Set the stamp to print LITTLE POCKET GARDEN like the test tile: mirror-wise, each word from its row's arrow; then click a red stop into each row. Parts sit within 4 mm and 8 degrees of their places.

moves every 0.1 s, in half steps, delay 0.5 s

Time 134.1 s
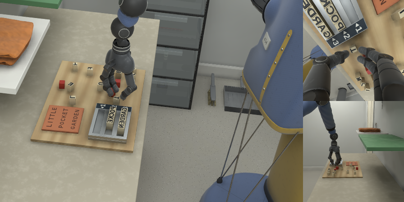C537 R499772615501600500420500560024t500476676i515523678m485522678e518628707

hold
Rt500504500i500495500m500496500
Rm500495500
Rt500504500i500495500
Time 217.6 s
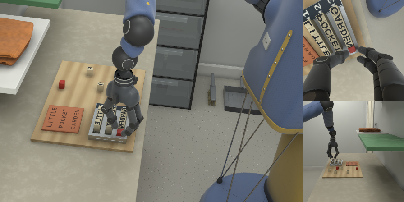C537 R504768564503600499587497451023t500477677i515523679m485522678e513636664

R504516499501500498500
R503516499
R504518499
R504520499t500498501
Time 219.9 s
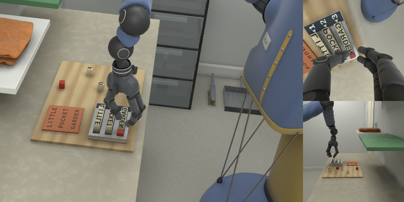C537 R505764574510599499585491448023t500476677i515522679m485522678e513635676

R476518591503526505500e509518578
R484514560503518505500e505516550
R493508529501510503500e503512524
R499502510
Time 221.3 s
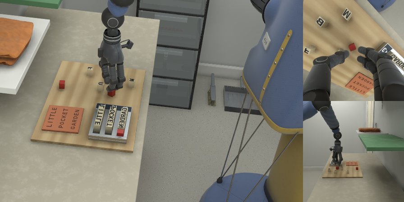C537 R491768624501600498550498413023t500476677i515522679m485522678e516638722

R502516501503504503500
R502524501
R503526499
R503522499502500501500
R503516499
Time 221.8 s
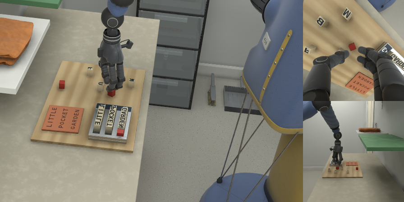C537 R491768624501600498550498413023t500476677i515522679m485522678e516638722

R503508499
hold
hold
Rt500505500i500495500m500497501
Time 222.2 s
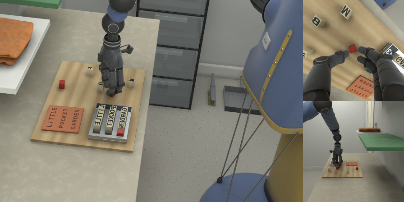C537 R491774624500600500548500413023t500476677i515522679m485522678e515641720

Rm500496501
Rm500496500
Rt500502499i500498499m500499499
Rt500505498i500496498m500498499
Rt500507497i500493497m500497498
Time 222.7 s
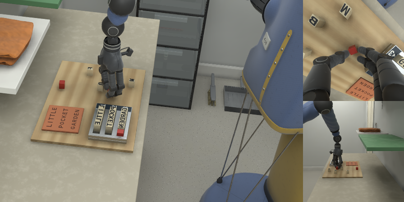C537 R491776624500600501548500413023t500476677i515522679m485522678e514642719

R501496498
R503482499t500507497i500491497m500496498
R503464497t500507498m500497500
R502444492m500498500e514470502
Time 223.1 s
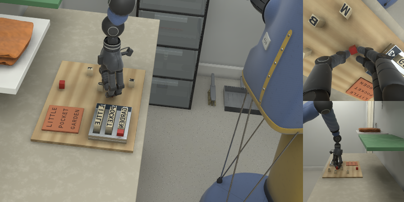C537 R491776624500600501548500413016t500480677i515519679m485518678e514642719

R502436482501496498500t500506498e515464492
R503450457499490496500e504476468
R502474432500484494500e489492442
R502492406499478491500e480502416
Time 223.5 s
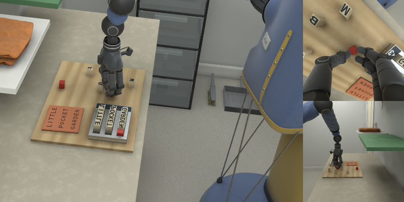C537 R491775624500600501548500413013t500482676i515519678m485515676e514642719

R503498390499474489500e479506399
R503498382497472489500e479510391
R504496380497470491500e484512390
R504498380495470490500e488516391
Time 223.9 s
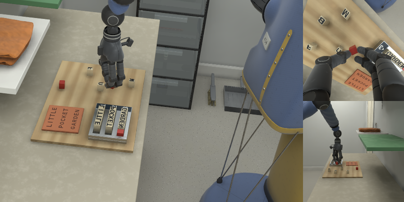C537 R491764620501600500551499414012t500482676i515519678m485513676e517635717

R505502382495472490500e492520391
R503504394495474490500e496520398
R503506409494478492500e498520411
R502504434495484496500
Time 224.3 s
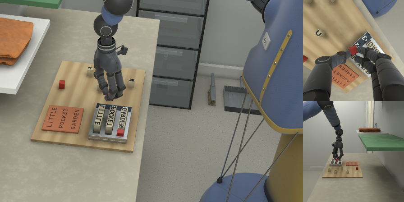C537 R491763598509600500566494425012t500482676i515519678m485513676e513635696

R502502459496492499500
R503500482498496499500
hold
hold
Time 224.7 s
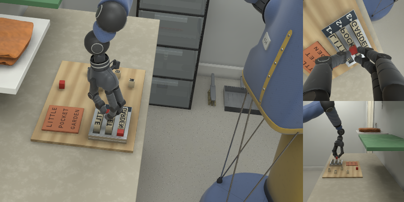C537 R491764574517599500579487441012t500482676i515519678m485513676e511638672

R502502501502506501500
R502510501502510501500
R502518501
R501522503
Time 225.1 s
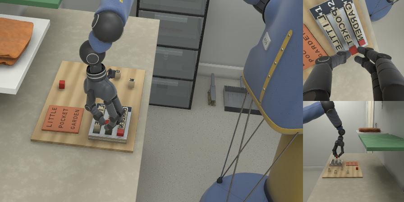C537 R491765564519598499584483448012t500482676i515519678m485513676e512639663

R501520503
R501516503
R499510502
R497504501501500503500
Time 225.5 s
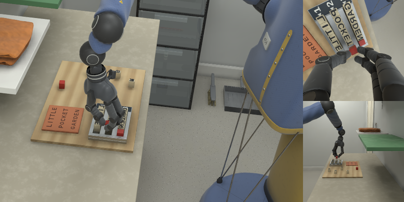C537 R492766564519598499582484445012t500482676i515519678m485513676e511641663

R501500498502500507500
R507498498500500513500
R513498498501500525500
R515500498502500534500
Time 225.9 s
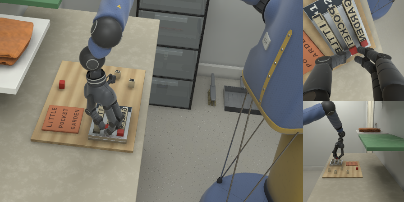C537 R491770565519598499581484444012t500482676i515519678m485513676e510644664

R512498495502500526500
hold
hold
R502500501500500500500
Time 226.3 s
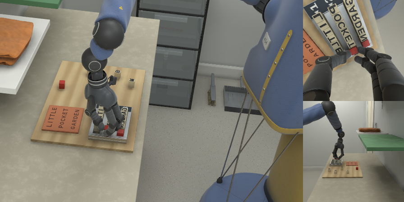C537 R491771565515599500582488444012t500482676i515520679m485513676e510643663

Rt500504499i500493498
Rt500501499i500498499
Rt500499500i500501500m500501500
Rt500498500i500502500m500503500
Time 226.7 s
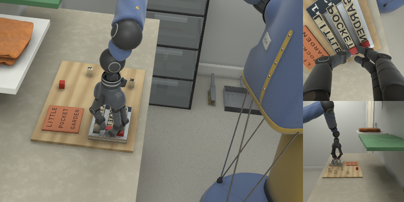C537 R493771565498600501583502444012t500482676i515519678m485513676e512639662

Rt500498500i500504500m500504500
hold
hold
Rt500499499i500505501
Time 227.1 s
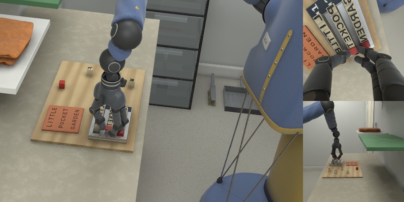C537 R492771565498600501583502444013t500481676i515519678m485513676e512639663

R503496499
R503490499i500506502
R504482499t500499500i500506502e505490497
R509478499499496496500t500499501i500506502
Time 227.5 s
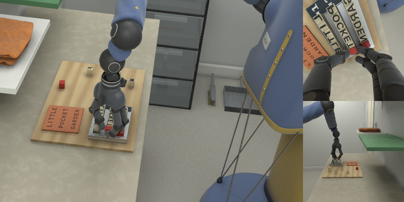C537 R492771565498600501583502444017t500479676i515520677m485517676e512639663

R516480497499492491500i500501500m500501500
R522488496498486487500i500498499m500503501
R526496498497482482500i500497499m500504501
R522500496498484485500m500503501
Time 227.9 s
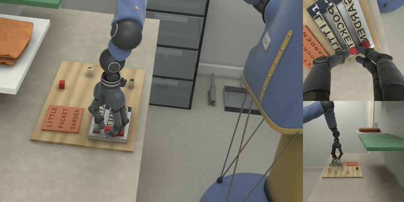C537 R492771565498600501583502444018t500478675i515520677m485517676e512638663

R516502497499488489500m500502501
R509508499
R504514499
R503516499
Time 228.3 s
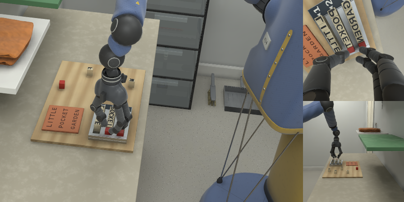C537 R495768565504600500586497449022t500477676i515525679m485518676e513637664

R504518499t500498501
R504518499501500498500
R504518499t500496502
R504518499t500495503
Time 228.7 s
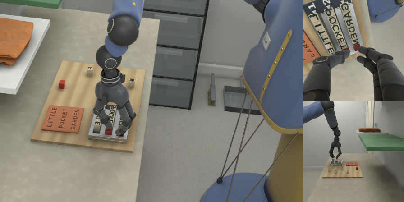C537 R499769564512599500590489457023t500477676i515523678m485521678e512638664

hold
Rt500493504
hold
R506514500t500491504m500501500
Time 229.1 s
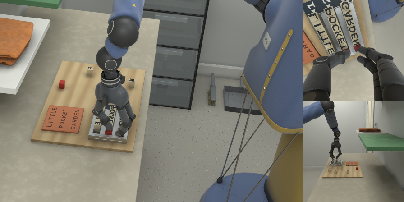C537 R498770564511599500590490457020t500479675i515523678m485522678e512639664

R504500499t500490504
R500486500t500490504e503496505
R500476500t500491504e505488506
R501472503t500496501e505488506
R495476511500508500500t500504498e500492513
R482484524501516503500t500506497
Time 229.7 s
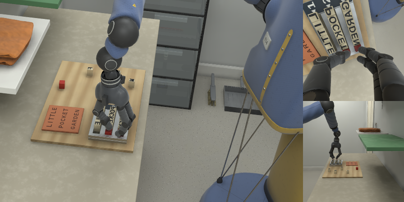C537 R498770564511599500590490457021t500479675i515523678m485522678e512639664

R462488547502530507500
R447492569503542511500
R432494590504554514500e491508577
R423496600503562516500e494508582
